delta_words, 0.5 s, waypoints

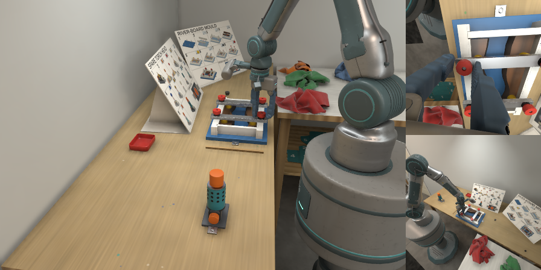R 198 520 1125, 1 100 0, -87 1 50, 39. Base. Camera 598, 0 48 88, 100 0 0

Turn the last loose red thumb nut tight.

R right 1 near 18 tipnear 1 ccw 64 B500500500
